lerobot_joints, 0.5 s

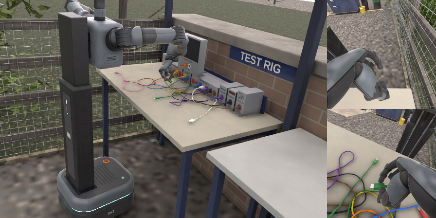R joints 89 40 -106 75 -64 97 55, 469 -149 922, 9 -40 -91, -99 3 -11, 2, tips 14 33 108, 25 57 112, 6 45 63, -14 43 56. L joints 97 110 -119 119 -87 101 44, 280 440 988, 5 47 -88, 97 19 16, 18, tips 17 -22 108, 26 -70 109, 6 -44 75, -13 -40 67. Torso joints 678. Base. Camera -771 -1588 1568, 59 70 -41, 78 -62 7
{"right_j1.pos": 88.7, "right_j2.pos": 40.4, "right_j3.pos": -105.6, "right_j4.pos": 74.6, "right_j5.pos": -64.4, "right_j6.pos": 97.2, "right_j7.pos": 55.0, "right_grip.pos": 2, "right_thumb_x.pos": 14.0, "right_thumb_y.pos": 32.6, "right_thumb_z.pos": 108.4, "right_index_x.pos": 24.7, "right_index_y.pos": 56.9, "right_index_z.pos": 111.9, "right_middle_x.pos": 5.6, "right_middle_y.pos": 44.9, "right_middle_z.pos": 63.4, "right_ring_x.pos": -13.5, "right_ring_y.pos": 42.5, "right_ring_z.pos": 56.5, "left_j1.pos": 97.1, "left_j2.pos": 110.4, "left_j3.pos": -118.6, "left_j4.pos": 119.3, "left_j5.pos": -86.9, "left_j6.pos": 101.2, "left_j7.pos": 44.1, "left_grip.pos": 19, "left_thumb_x.pos": 17.4, "left_thumb_y.pos": -22.4, "left_thumb_z.pos": 107.9, "left_index_x.pos": 26.1, "left_index_y.pos": -70.2, "left_index_z.pos": 109.2, "left_middle_x.pos": 5.6, "left_middle_y.pos": -43.7, "left_middle_z.pos": 74.9, "left_ring_x.pos": -13.1, "left_ring_y.pos": -39.8, "left_ring_z.pos": 66.6, "t1.pos": 677.5, "forward.pos": 0.0, "left.pos": 0.0, "turn_left.pos": 0.0}

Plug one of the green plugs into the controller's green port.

{"right_j1.pos": 84.2, "right_j2.pos": 48.2, "right_j3.pos": -104.0, "right_j4.pos": 77.9, "right_j5.pos": -51.8, "right_j6.pos": 87.6, "right_j7.pos": 78.8, "right_grip.pos": 0, "right_thumb_x.pos": 20.1, "right_thumb_y.pos": 50.6, "right_thumb_z.pos": 99.4, "right_index_x.pos": 23.7, "right_index_y.pos": 38.9, "right_index_z.pos": 97.9, "right_middle_x.pos": 5.6, "right_middle_y.pos": 44.8, "right_middle_z.pos": 63.5, "right_ring_x.pos": -13.6, "right_ring_y.pos": 42.5, "right_ring_z.pos": 56.5, "left_j1.pos": 97.1, "left_j2.pos": 110.4, "left_j3.pos": -118.6, "left_j4.pos": 119.3, "left_j5.pos": -86.9, "left_j6.pos": 101.3, "left_j7.pos": 44.1, "left_grip.pos": 19, "left_thumb_x.pos": 17.6, "left_thumb_y.pos": -22.0, "left_thumb_z.pos": 107.8, "left_index_x.pos": 26.6, "left_index_y.pos": -70.2, "left_index_z.pos": 109.1, "left_middle_x.pos": 5.6, "left_middle_y.pos": -43.3, "left_middle_z.pos": 74.7, "left_ring_x.pos": -13.3, "left_ring_y.pos": -39.7, "left_ring_z.pos": 66.3, "t1.pos": 677.2, "forward.pos": 0.2, "left.pos": 0.0, "turn_left.pos": 0.0}
